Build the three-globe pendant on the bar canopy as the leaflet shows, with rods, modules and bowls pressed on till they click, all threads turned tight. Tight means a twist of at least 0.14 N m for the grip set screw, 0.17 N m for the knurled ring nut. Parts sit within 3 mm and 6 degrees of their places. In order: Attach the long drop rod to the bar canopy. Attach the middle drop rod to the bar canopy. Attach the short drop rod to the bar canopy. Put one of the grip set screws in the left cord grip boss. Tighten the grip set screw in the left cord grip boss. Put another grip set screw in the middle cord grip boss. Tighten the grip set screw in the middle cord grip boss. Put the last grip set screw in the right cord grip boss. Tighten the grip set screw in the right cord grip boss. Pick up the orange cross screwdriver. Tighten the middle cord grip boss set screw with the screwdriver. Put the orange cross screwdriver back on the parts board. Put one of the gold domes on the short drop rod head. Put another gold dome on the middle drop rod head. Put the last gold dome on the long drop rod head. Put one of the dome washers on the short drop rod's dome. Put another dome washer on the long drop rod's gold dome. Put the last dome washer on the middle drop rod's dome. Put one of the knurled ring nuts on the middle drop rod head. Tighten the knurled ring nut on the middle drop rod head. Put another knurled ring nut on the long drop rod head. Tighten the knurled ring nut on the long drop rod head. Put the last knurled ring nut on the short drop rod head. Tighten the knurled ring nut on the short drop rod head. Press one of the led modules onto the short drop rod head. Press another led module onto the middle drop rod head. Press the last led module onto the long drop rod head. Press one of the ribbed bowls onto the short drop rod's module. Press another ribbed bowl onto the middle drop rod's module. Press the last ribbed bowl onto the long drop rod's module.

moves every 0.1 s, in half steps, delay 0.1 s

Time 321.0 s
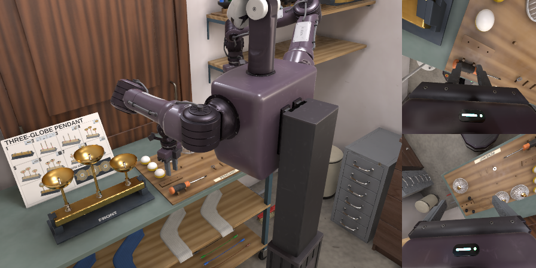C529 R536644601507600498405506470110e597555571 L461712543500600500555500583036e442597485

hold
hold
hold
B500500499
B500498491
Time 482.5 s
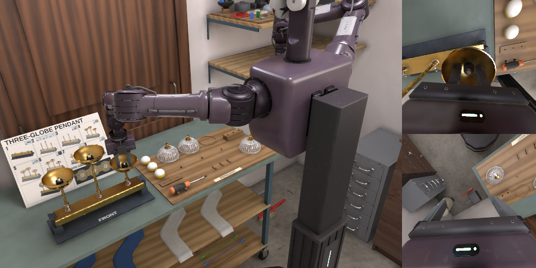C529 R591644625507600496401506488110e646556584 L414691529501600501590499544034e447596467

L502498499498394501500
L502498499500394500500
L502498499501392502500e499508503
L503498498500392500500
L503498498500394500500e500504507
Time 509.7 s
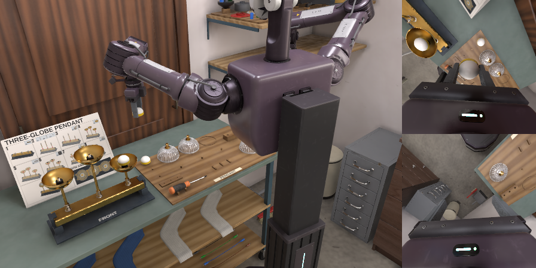C529 R598644622506600495400506504110e645556573 L426653573500600500516500599047e437571500

hold
L501500497
B500501501
B500507509
B500518525
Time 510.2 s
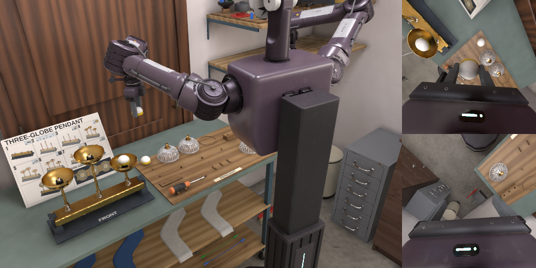C529 R597644622506600495400506504110e645556573 L425653573500600500515500599047e437571500

B500531541
B499541554
B498547562
B498548564
B498546561
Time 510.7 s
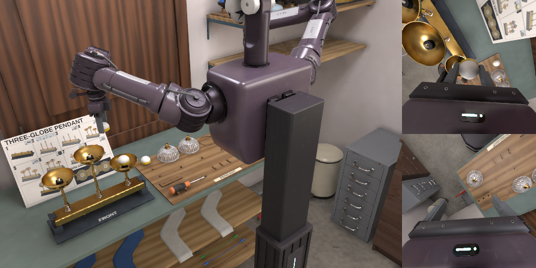C529 R552644616507600497401506485110e613555577 L392654535500600500496500600047e420571470

B498540553
B499530540
B500517524
hold
hold
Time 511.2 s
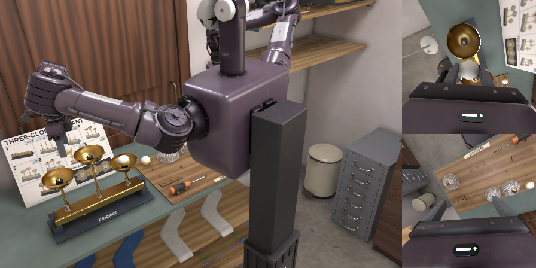C529 R518644604507600498405506470110e580556575 L373653499500600501481499598047e409570436

hold
hold
hold
hold
hold
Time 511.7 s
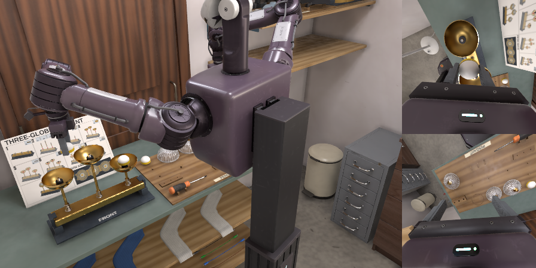C529 R519644606507600498405506470110e580556575 L374653501500600500481500598047e409571436

hold
hold
hold
L492514484500494500500
L482534469500488500500
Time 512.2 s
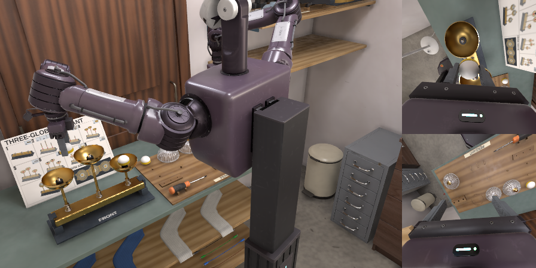C529 R519644606507600498405506470110e580556575 L373654500500600500480500598047e409571436

L480552465500488500500
L482560473501490502500
L490550485
L501532494500498500500
L504514499
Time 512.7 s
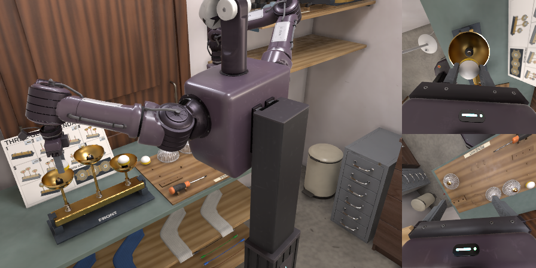C529 R519644605507600498405506470110e580556575 L369667494500600500473500596047e407577433

hold
hold
hold
hold
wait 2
L491506494
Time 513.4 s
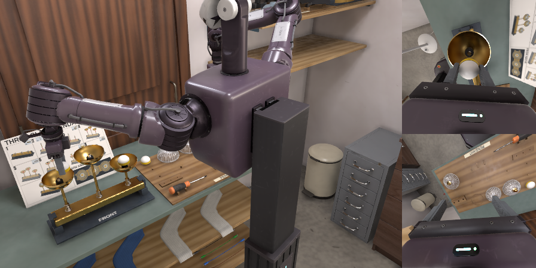C529 R519644605507600498405506470110e580556575 L369668495500600500472500596047e407578433

L479514490
L475516488
L479516490
L488516493
L498514497
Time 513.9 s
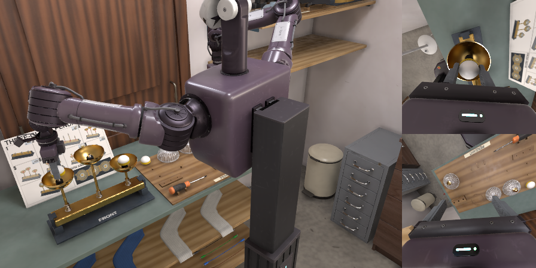C529 R519644605507600498405506470110e580556575 L364672493500600500472500596047e406580435

hold
hold
hold
hold
L503508498
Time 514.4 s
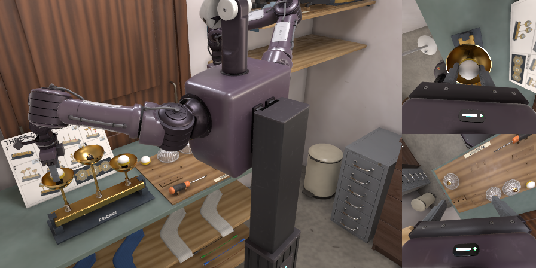C529 R519644605507600498405506470110e580556575 L364674493500600500472500596047e406581435

L503518498
L503524498
L503528498
hold
L503518498
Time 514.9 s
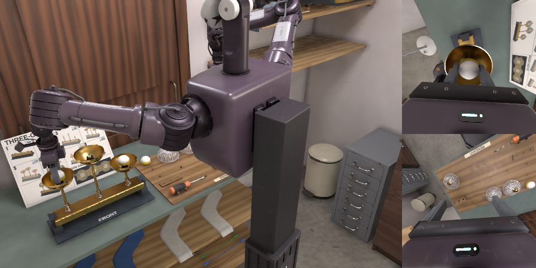C529 R519644605507600498405506470110e580556575 L364676493499600500472500596047e405582435

hold
hold
L502506496
L502498496
L503496498
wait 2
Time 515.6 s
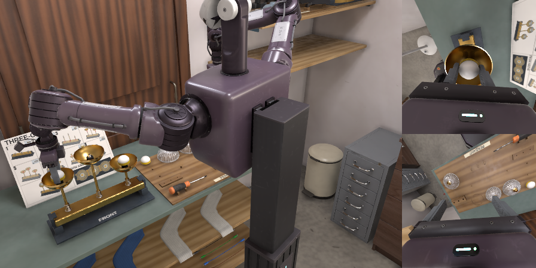C529 R519644606507600498405506470110e580556575 L364676493500600499472501596047e405582435

hold
hold
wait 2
L502498499500500500512
hold
hold
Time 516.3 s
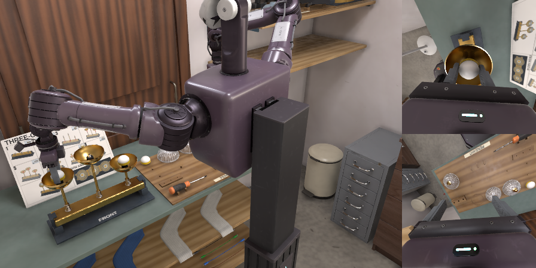C529 R519644605507600498405506470110e580556575 L364676493500600500472500596047e405582435

hold
L503500498
hold
hold
hold
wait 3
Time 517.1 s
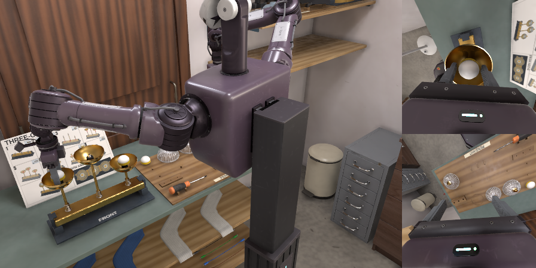C529 R519644605507600498405506470110e580556575 L364676493500600500472500596059e405582435

hold
L502478496
L502454496500500500504
L503430498
L503416498
L503424498
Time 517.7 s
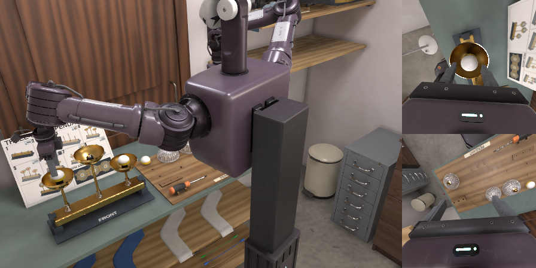C529 R519644605507600498405506470110e580556575 L364664492500600500472500596059e406579434

L504446499
L502472499500500500500
hold
hold
hold
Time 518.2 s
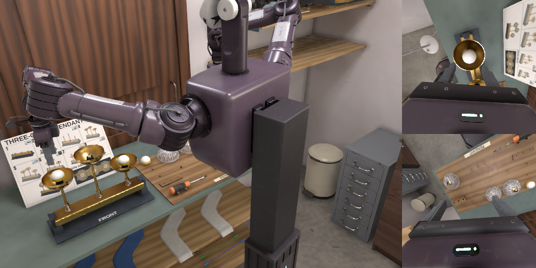C529 R519644605507600498405506470110e580556575 L364655492500600500472500596063e408574433

L503498498
hold
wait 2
B500500497
B500500489
B500500477
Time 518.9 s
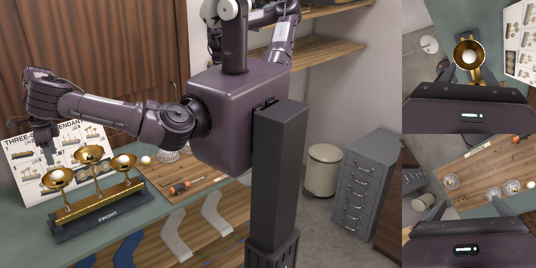C529 R519644605507600498405506471110e580556575 L364655493500600500473500596063e408574434

B500500464
B501501454
B501501445
B501500437
B501500431
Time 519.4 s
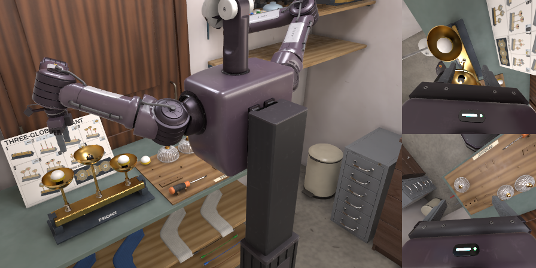C529 R543644605507600496401506488110e601556563 L371655521500600500490500599063e403574459

B501500427
B500500425
B500500426
B501501428
B501501434
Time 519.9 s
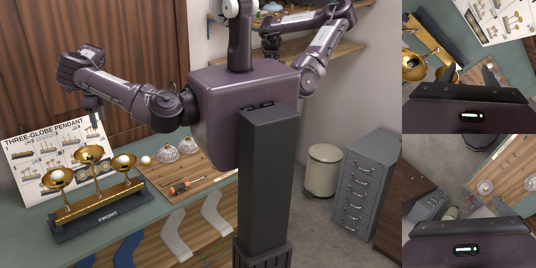C529 R582644596505600495401506516110e625556539 L393655564500600500518500598063e406574495

B501500441
B501500449
B500500458
B500500469
B500500482
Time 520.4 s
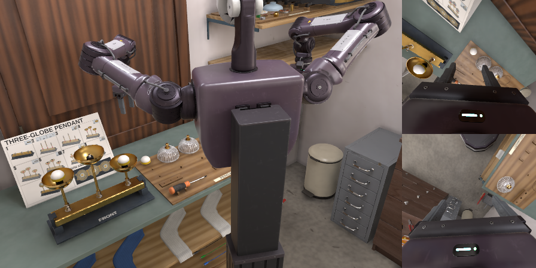C529 R605644585504600494406506534110e636556523 L414655589500600500536500593063e413574515

B500500493
hold
hold
hold
hold
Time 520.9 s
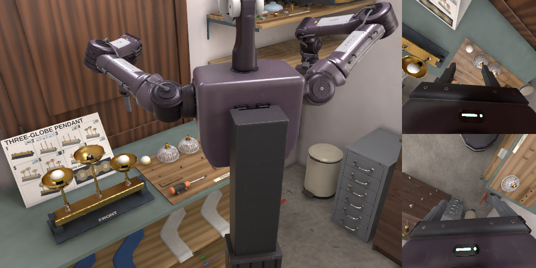C529 R609644582504600494407506537110e638556520 L418655592500600500539500592063e414574519

hold
L502520496
L504546495
L505572497
L505588497
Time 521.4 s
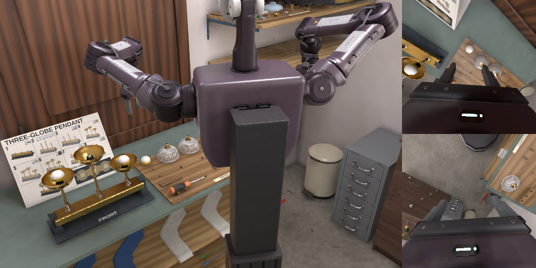C529 R609644582504600494407506537110e638556520 L418660592500600500539500592063e414576519

L507596496
L509596496
L509594496
L508594495
L508596495
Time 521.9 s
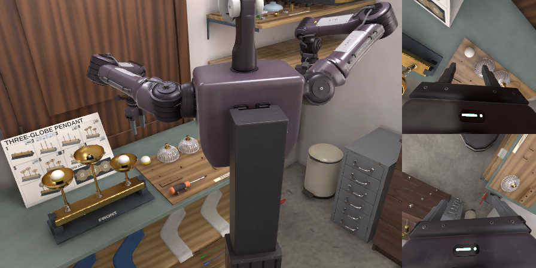C529 R609644582504600494407506537110e638556520 L420689592500600499539501592063e414590524

L507594496
L505582497
L505568497
L505548497
L504530495
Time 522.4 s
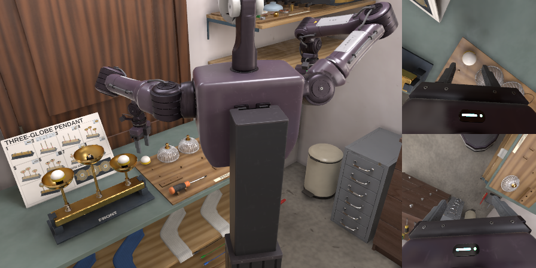C529 R609644582504600494407506537110e638556520 L422711591500600499539501592063e417600528

L502512496
L501502497
hold
hold
hold
L499516498500502500500
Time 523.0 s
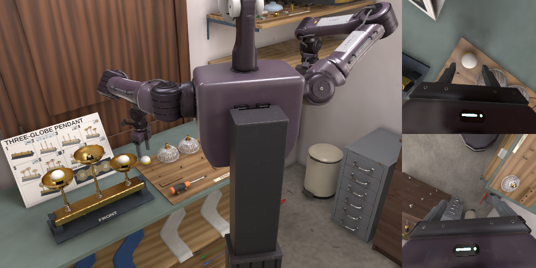C529 R609644582504600494407506537110e638556520 L422715591500600500539500592063e418603529

L499536498
L501546497
L502544499502500499500
L500534500e515536509
L502524499e512530504
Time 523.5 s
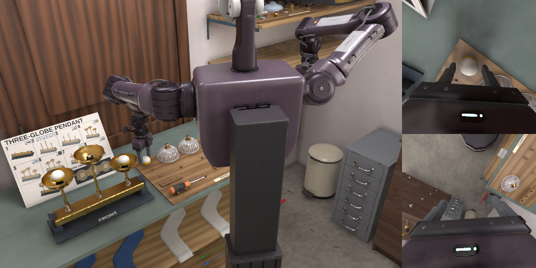C529 R609644582504600494407506537110e638556520 L422726592500600500540500592063e421611531

L499512496
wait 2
L501498497500500500460
L501498497500500500460
L501498497500500500460
hold
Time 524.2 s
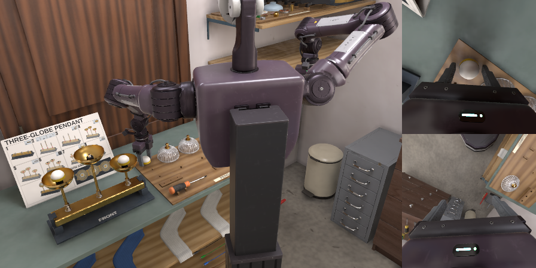C529 R609644582504600494407506537110e638556520 L422728592500600500540500592063e421612531

hold
L501498497500500500460
L501498497500500500490
L501498497500500500490
L501498497500500500490
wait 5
L501478497
